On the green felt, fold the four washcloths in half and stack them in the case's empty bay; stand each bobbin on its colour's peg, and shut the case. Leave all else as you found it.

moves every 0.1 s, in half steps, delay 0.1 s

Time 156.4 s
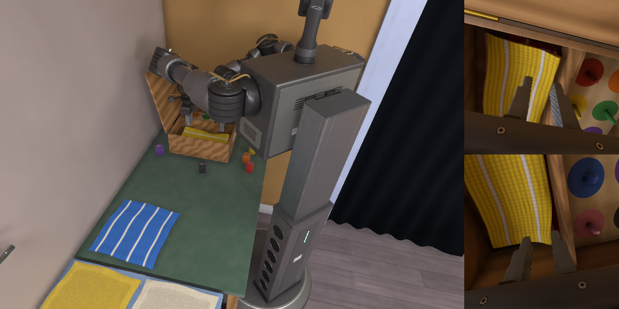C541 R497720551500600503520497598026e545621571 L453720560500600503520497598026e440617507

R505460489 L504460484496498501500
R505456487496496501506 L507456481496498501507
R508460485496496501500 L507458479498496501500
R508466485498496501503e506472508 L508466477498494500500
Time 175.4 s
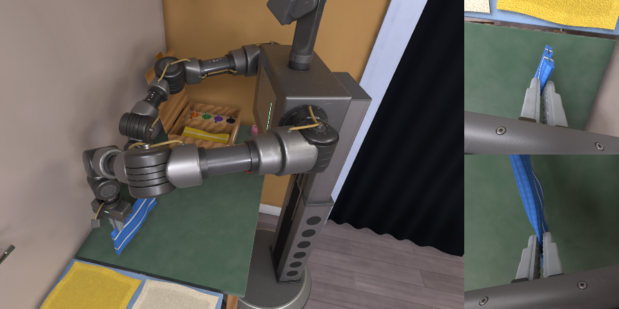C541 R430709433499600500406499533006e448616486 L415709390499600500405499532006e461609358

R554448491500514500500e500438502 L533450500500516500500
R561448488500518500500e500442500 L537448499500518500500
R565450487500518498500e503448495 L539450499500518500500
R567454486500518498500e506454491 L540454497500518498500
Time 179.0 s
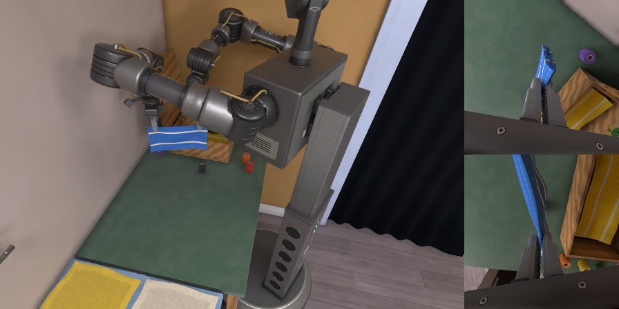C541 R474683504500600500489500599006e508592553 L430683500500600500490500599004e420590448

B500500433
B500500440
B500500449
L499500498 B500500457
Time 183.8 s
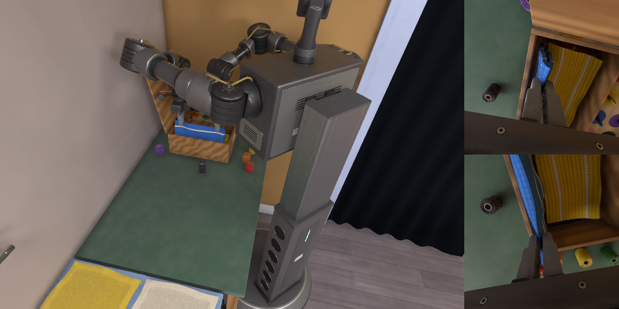C541 R491705524500600500520500598006e531610561 L447705533500600500520500598004e423605486

R500530494 L499530496
R501528496 L499528496
R501522502 L501522502
R503518511 L503520511
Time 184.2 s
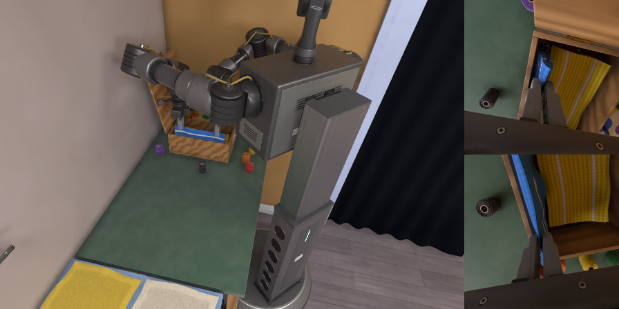C541 R491711523500600500520500598006e531614560 L447711532500600500520500598004e423609487

R505516520 L505516520
R506518524 L506516524
R506518526 L506518526
R506520526 L506522526
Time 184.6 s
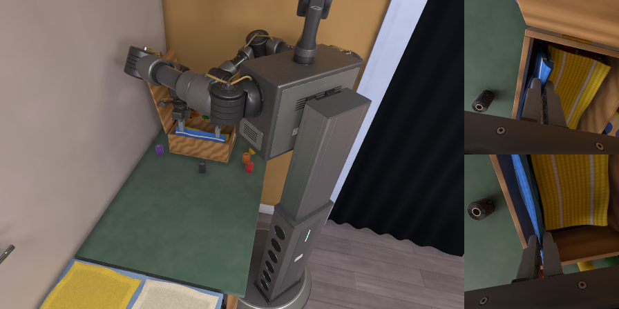C541 R491714527500600500520500598006e532616562 L448714536500600500520500598004e426612490

R505522528e515524516 L505524528
R507526531e520532519 L507524531
R506526532e518532517 L507524531
R508524533 L507522531
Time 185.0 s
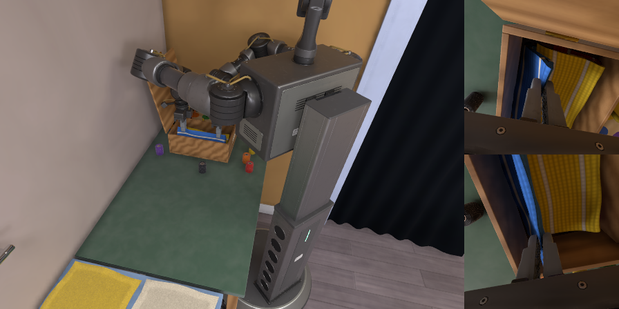C541 R493719532500600500520500598006e536621565 L449719542500600500520500598004e430616495

R507522531502500500500 L506522532
R509522531 L509522531502502500500
R506520532504500499500 L508520533504502501500
R506520532 L506520532504500501500
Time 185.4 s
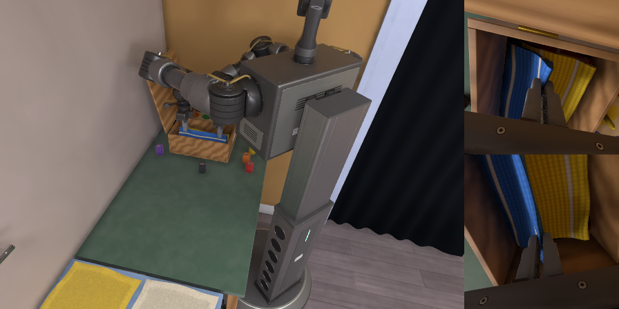C541 R494723539500600500520500598006e538624567 L450723548500600500521500598004e435619500

R507518531504500499500 L506518532504500499500
R507516531504500499500 L505516528506500500500
R508512527504500499500 L506512526
R506512524504500499500 L506512524506500500500
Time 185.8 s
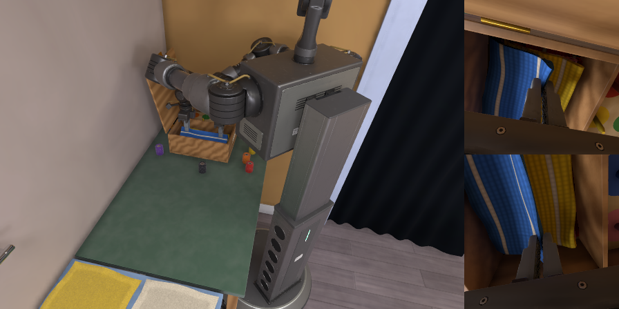C541 R495727545501600503520497598006e539625568 L451727554500600503520497598004e438622502

R506510524504500499500 L506510524
R504508524506500500500 L506508524504500499500
R505508520 L505506522504502499500
R504508517504500499500 L503506519506500500500
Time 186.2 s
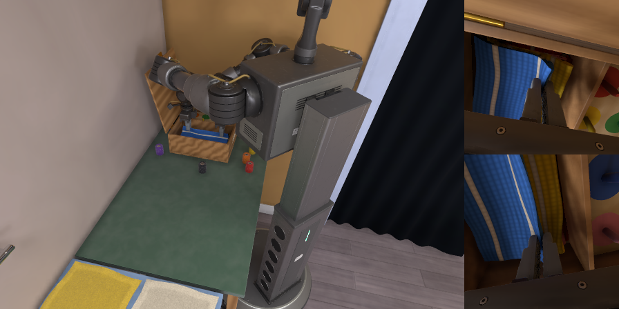C541 R496728549501600506520494598006e540626569 L452728558501600505520494598004e441624504

R504506516 L502506515
R503504513504500499500 L503506513504500499500
hold
hold
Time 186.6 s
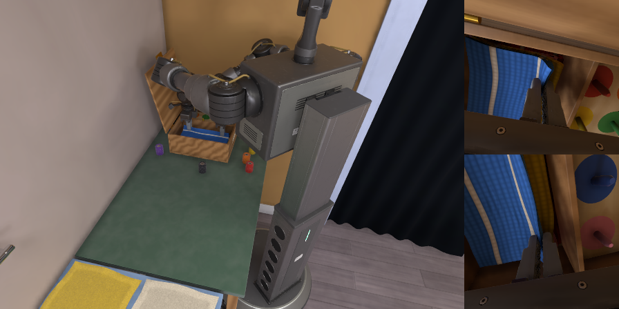C541 R497730552502600508520491598006e540626569 L453730561502600508520491598004e442626505

hold
R500500502 L501500502
R501502504498500501500 L501502504498500500500
R503504505 L503504505
R503504505496500501500 L503504505498500501500
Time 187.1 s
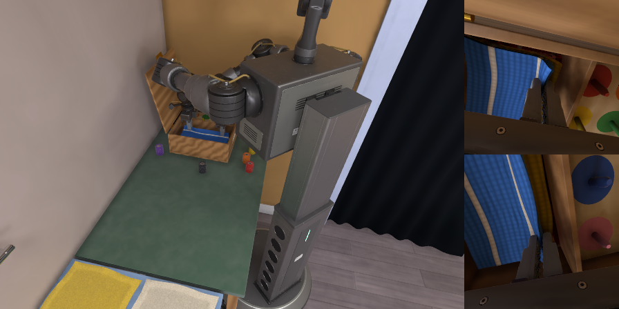C541 R497730553502600508520492598006e541627570 L453730562502600508520492598004e444626506

R501502502
hold
hold
hold
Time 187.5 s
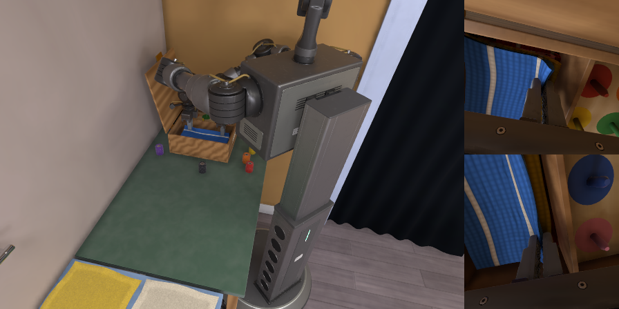C541 R497731553501600506520493598006e542627570 L453731562501600507520493598004e445627506

hold
L500500502500500500510
L500500502500500500504
R500500500500500500506 L500500500500500500508
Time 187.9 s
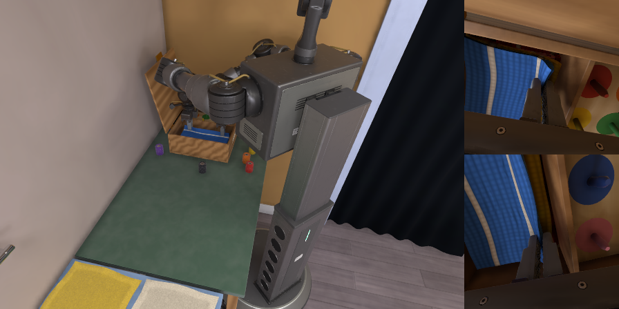C541 R497731553501600506520493598006e542627570 L453731562501600507520493598012e445627506

R500498498
L500498498
hold
hold
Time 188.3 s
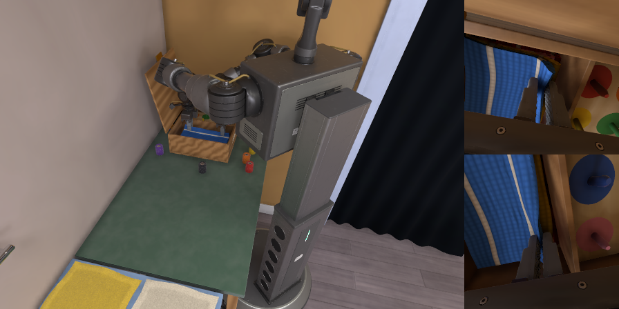C541 R497730553501600506520493598006e542627570 L453730562501600507520493598012e445626506

L500500500
hold
hold
R500500500
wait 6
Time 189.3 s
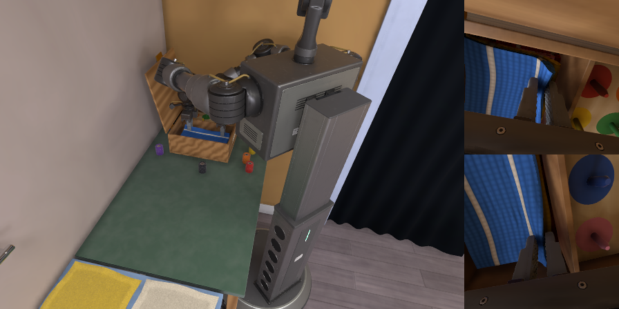C541 R497730553501600506520493598012e542627570 L453730562501600507520493598012e445627506

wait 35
R500500500500500500506 L500500500500500500506
hold
L500498498
R500498498
R500494498500500500503 L500494498
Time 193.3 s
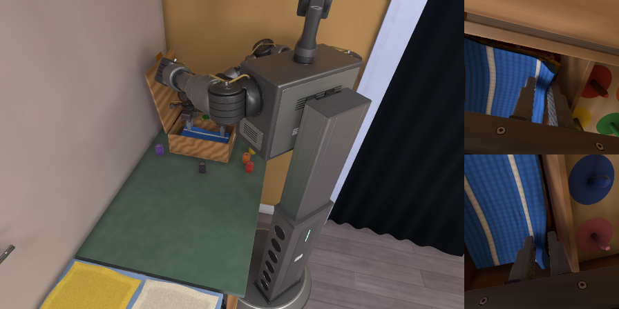C541 R497730553501600506520493598018e541627570 L453730562501600507520493598018e445627506

R500488498 L500488498498500500500
R500478498498500500500 L499478498498500500505
R499468496496500501500e502472509 L499468496496500501500
R499458496496500501505 L499460496496500501507
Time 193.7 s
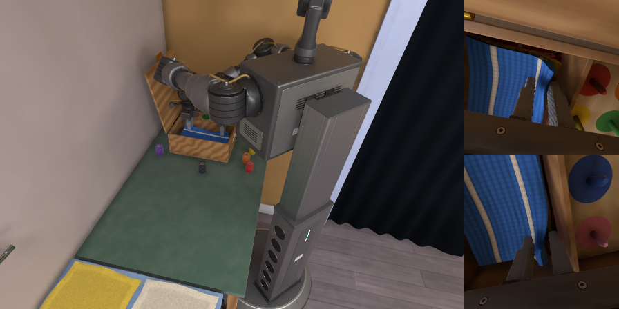C541 R497728552501600506520494598021e542624571 L453728562501600506520494598018e444624506

R500454494496500501500 L501454496496500501500
R501456494496500501500 L499456496496500501503
R499464496496500501500 L499462496496500501500
R500476498 L499474496496500501500
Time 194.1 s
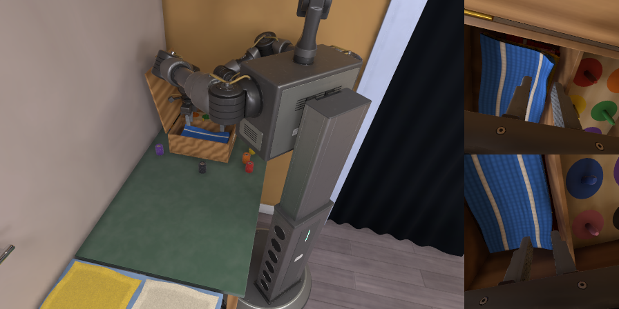C541 R497719551500600503520497598026e543618573 L453719561500600503520497598028e443618506

hold
R500496500500500500503
hold
hold
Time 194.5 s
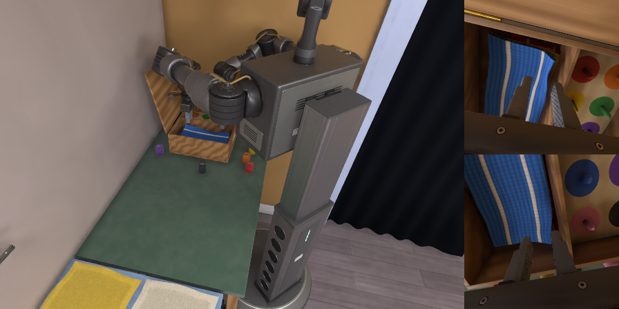C541 R497717551500600502520498598026e544617574 L453717560500600502520498598028e443617507

hold
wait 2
R500496500 L500496500
R500484500e500484500 L500484500e502484500
R500468500e500466500 L500468500e502466500
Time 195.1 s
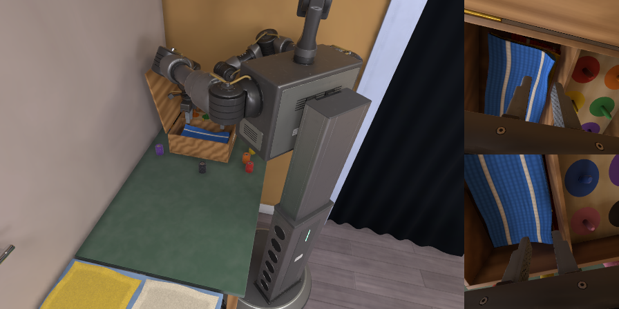C541 R497717551500600502520498598029e544616574 L453717560500600502520498598028e443616507

R500452498e500450500 L500450500e502450500
R500442498e500444500 L502442499e500442500
R500434498e501440502 L502434500e498438500
R500442500e501446502 L500442500e498446500
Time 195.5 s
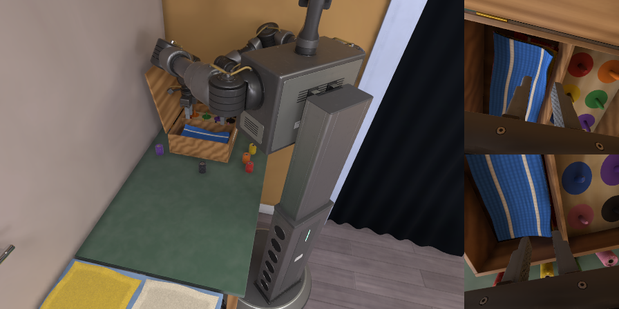C541 R497707551500600502520498598029e544606574 L453707560500600502520498598028e443605507

R502454500e502454500 L500452500e498454500
R500460502e500458500 L500460500e500460498
R500460500e500458500 L500460500e500460498
R500458500e500458500 L500458500e501458502
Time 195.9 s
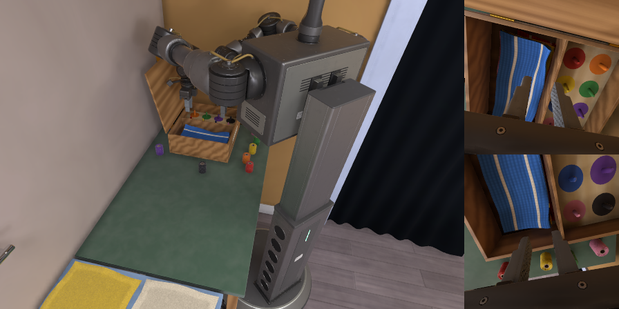C541 R497698551500600502520498598029e544597574 L453698560500600502520498598028e443597507

R500464500e500460500 L500464500e504462501
R500478500e499474498 L500478500e504474501
hold
L500500500
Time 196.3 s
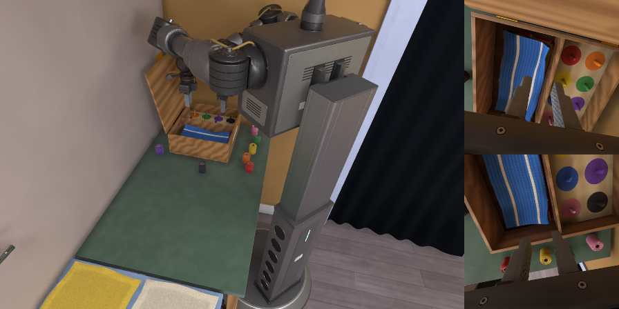C541 R497692551500600502520498598029e543592573 L453692560500600502520498598028e443591507

hold
hold
hold
L500496482500498500503
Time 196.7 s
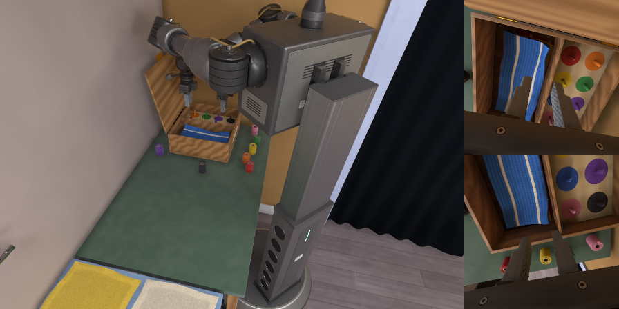C541 R497692551500600502520498598029e543592573 L453692561500600502520498598028e443591507

L501494463500496500506
L497492446498494500500
L497490437498494500503
L495490429498494500500
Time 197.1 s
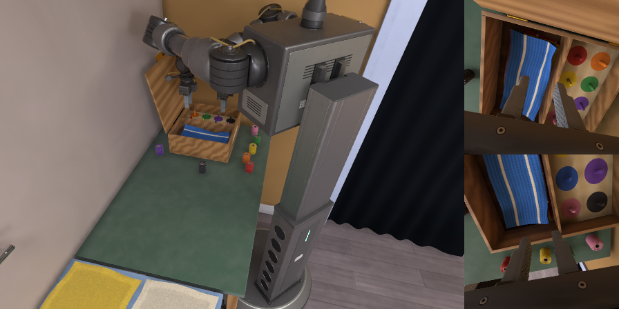C541 R497692551500600502520498598029e543592574 L453691553500600501518499598037e436589501

L498490425498494500503
L496492423498494500500
L494494424498492500500
L488498423498490500500
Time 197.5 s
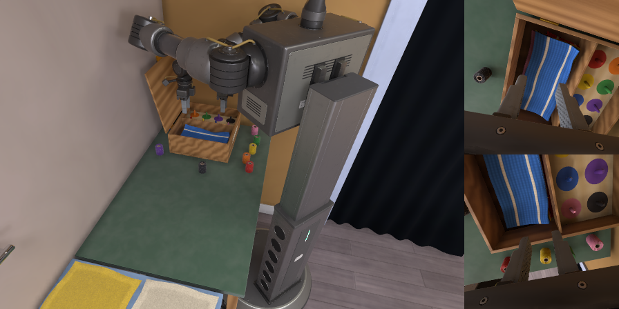C541 R497692551500600502520498598029e543592574 L452689539500600501514499599040e427587492

L487498420500486500504
L484500416500484500500
L483500411500484500500
L482500407498486500500
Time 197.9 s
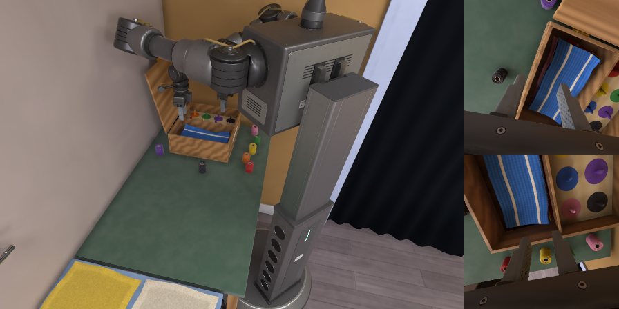C541 R497692551500600502520498598029e543592574 L449689524500600501504499600044e418587480

L483500403498484500504
L481500403498484500500
L481500401500484500500
L480500398500484500500
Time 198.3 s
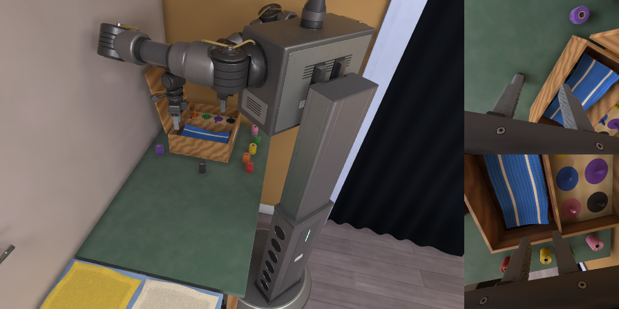C541 R497692551500600502520498598029e543592574 L446689505500600500494500600048e411588465

L482500399500484500504
L480500398500484500500e476494407
L481500401500486500500e478494404
L480498404498486500500e485498404
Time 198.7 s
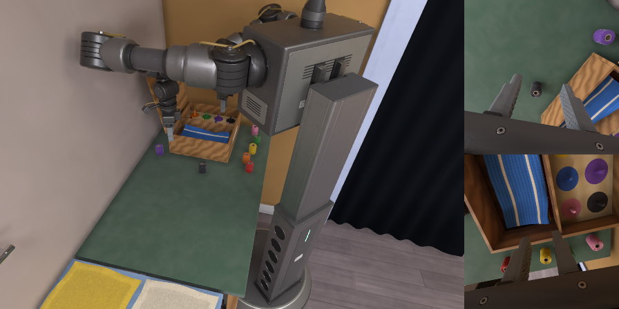C541 R497692551500600502520498598029e543592573 L442689486500600501484499599052e405587446

L483500409498484500504e488510398
L482500415500484500500e495514394
L483500420500484500500
L485500426500484500500
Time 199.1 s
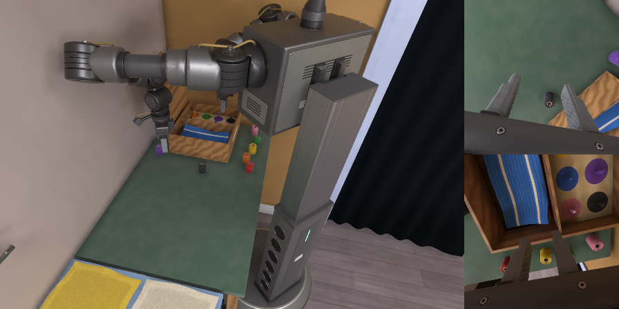C541 R497692551500600502520498598029e543592573 L439689469500600501474499597056e404589426

L488500433498484500504e509512414
L492500442498484500500
L491500452500486500500
L495500472500490500500
